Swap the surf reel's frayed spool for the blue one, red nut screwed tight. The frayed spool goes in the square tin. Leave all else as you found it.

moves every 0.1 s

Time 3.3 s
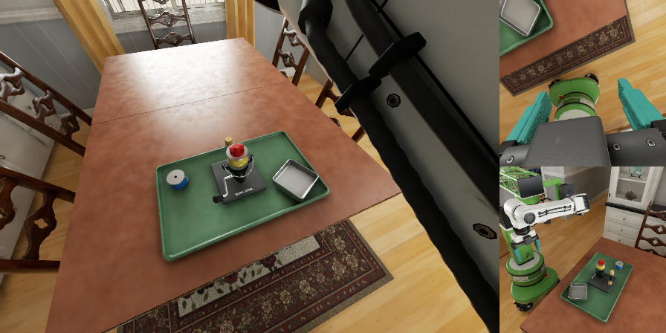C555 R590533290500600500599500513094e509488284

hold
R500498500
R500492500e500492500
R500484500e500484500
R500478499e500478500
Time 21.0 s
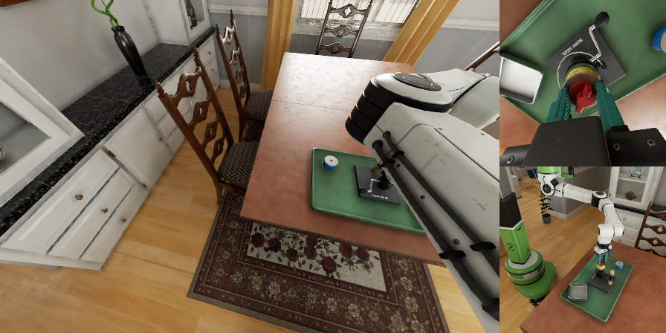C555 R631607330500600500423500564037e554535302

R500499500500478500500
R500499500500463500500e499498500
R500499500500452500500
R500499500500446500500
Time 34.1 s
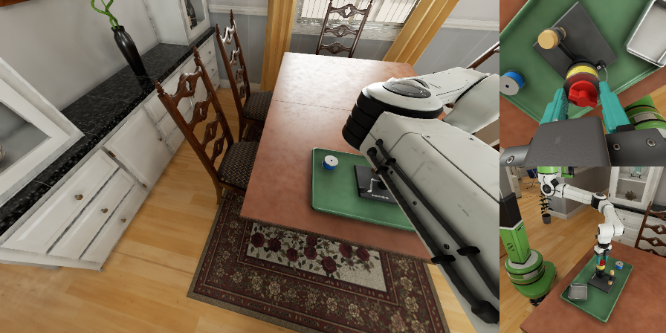C555 R631606330500600500568500426045e554538302

R500500500500556500500
R500500500500557500500e500499500
R500499500500557501500
R500499500500557501500e500495500
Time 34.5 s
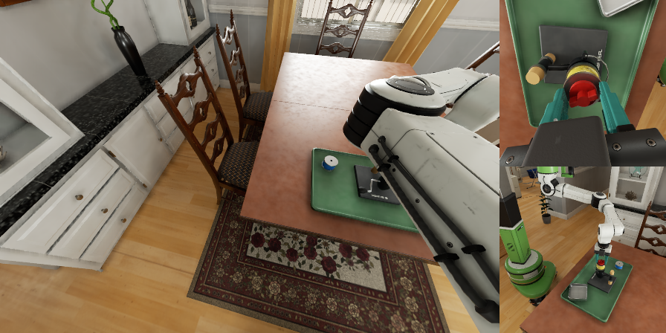C555 R631606330500600500492500400045e554537302

R500500499500557500500
R500499500500557500500
R500500500500557500500e499498500
R500500500500557500500
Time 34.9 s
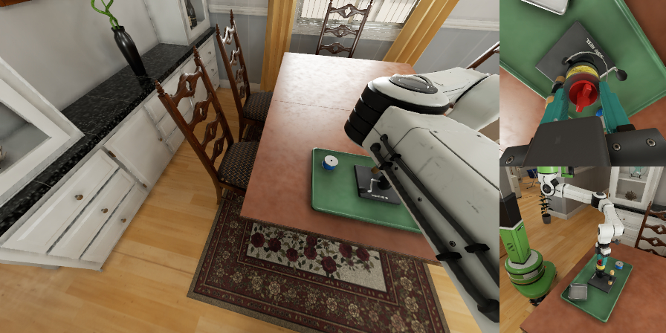C555 R631606330500600500421500438045e554536302

R500500500500557500500e499497500
R500500500500557500500
R500499500500557500500e499498500
R500499499500555500500
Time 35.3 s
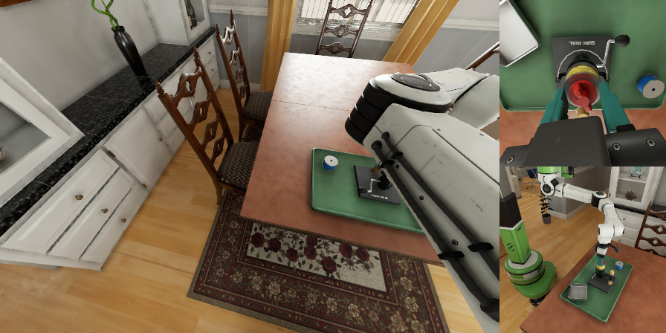C555 R631607330500600500401500516045e554536302

R500499499500547500500e499498500
R500500500500535500500
R500500500500519500500
R500500500500507500500
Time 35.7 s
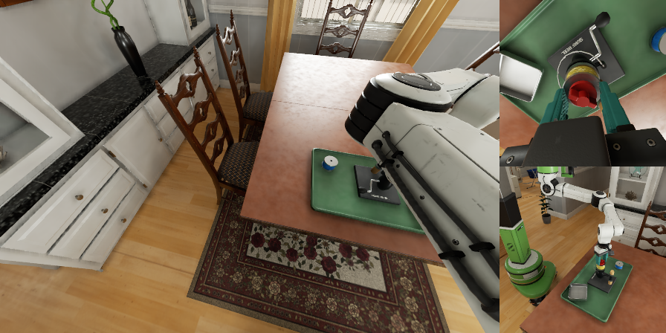C555 R631607330500600500422500562045e554536302

hold
hold
R500499500500499500482
hold
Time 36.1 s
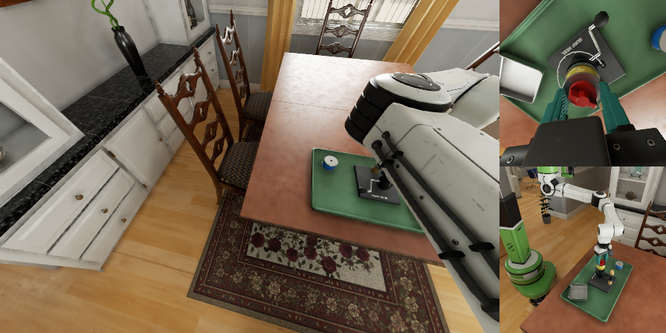C555 R631607330500600500423500564045e554535302

hold
hold
hold
hold
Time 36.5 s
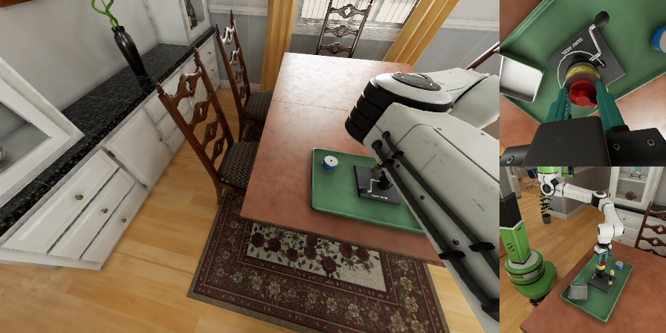C555 R631607330500600500423500564037e554535302

R500500500500497500500
R500500500500485500500
R500500500500471500500e500499500
R500500500500457500500
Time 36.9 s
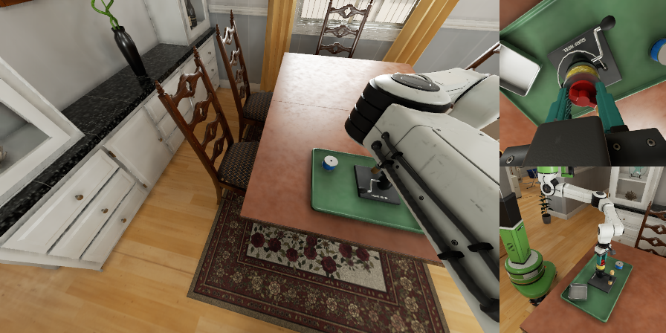C555 R631607330500600500411500546037e554536302

R500500500500448500500e499498500
R500500500500444500500
R500500500500443500500
R500500500500443500500e498502499
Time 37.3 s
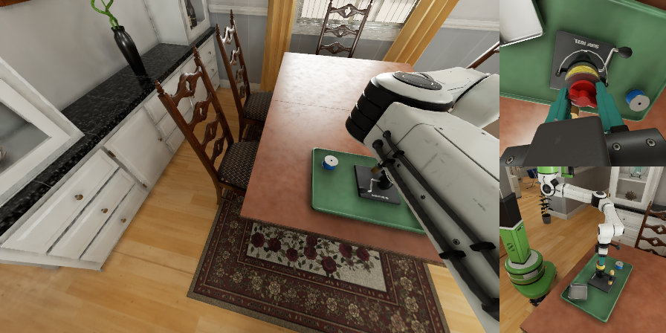C555 R631606330500600500405500470037e554536302

R500500500500443500500
R500500500500443500500e500501500
R500500500500443500500
R500500500500443500500e500501500
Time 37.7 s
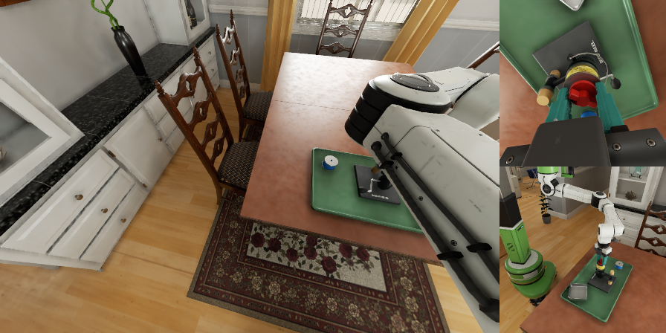C555 R631606330500600500457500409037e554536302

R500500500501443500500
R500500500501443500500
R500500500500443500500e500501500
R500500500501443500500
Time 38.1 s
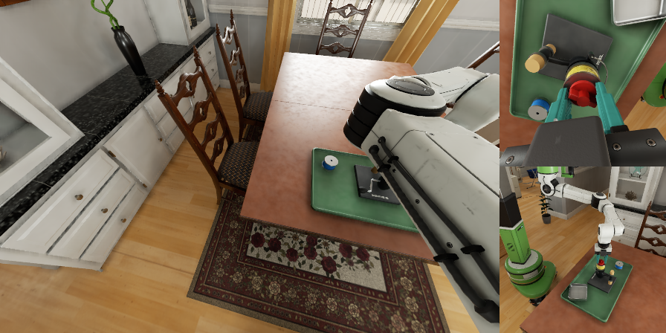C555 R631606330500600499538500407037e554537302

R500500500501443500500
R500500500500443500500e498503499
R500500500500443500500
R500500500500443500500
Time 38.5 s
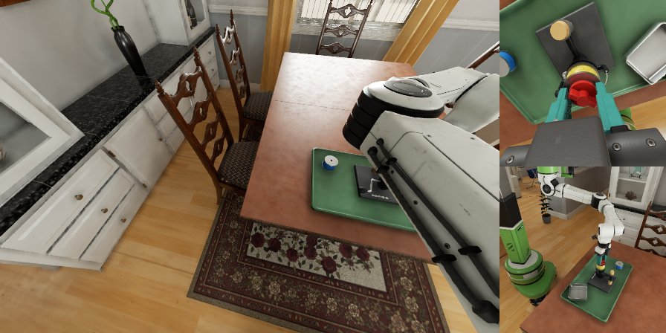C555 R631606330500600500594500465037e554538302

R500500500500443500500e501502500
R500500500500443500500
R500500500500443500500
R500500500500443500500e501502500
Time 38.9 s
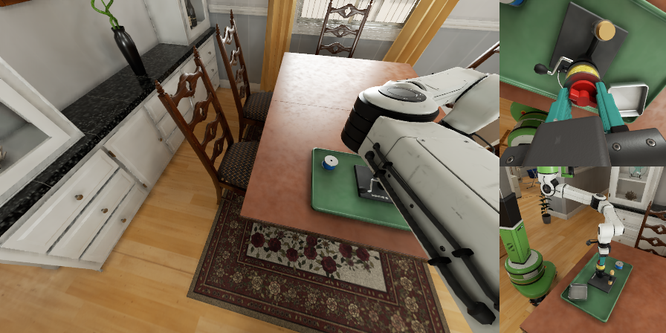C555 R631606330500600500589500546037e554540302

R500500500500443500500
R500500500500443500500
R500500500500445500500e499504499
R500500500500453500500
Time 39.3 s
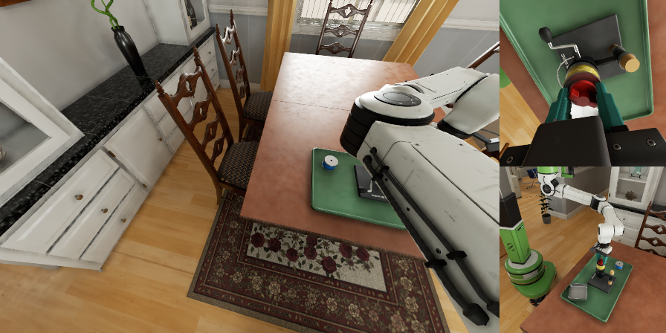C555 R631606330500600500528500596037e553541301

R500500500500464500500
R500500500500480500500
hold
hold
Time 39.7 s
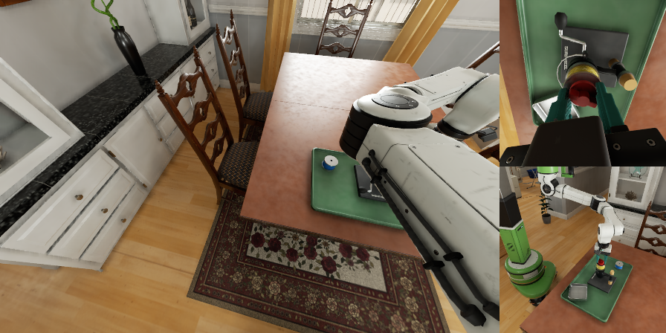C555 R631606330500600500495500600037e553542301

R500500500500500500510
R500500500500500500509
hold
hold
hold
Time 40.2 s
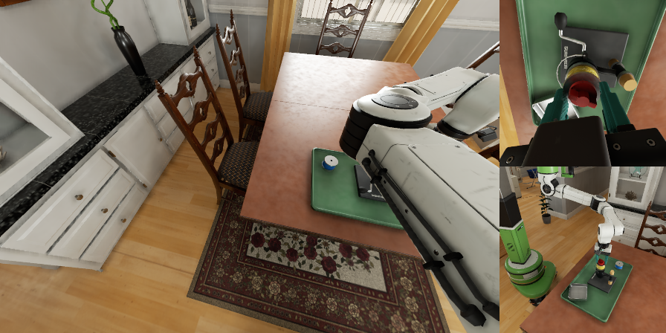C555 R631606330500600500495500600046e553542301

R500499499500509500500
R500499499500522500500e500495501
R500500500500537500500
R500500500500548500500
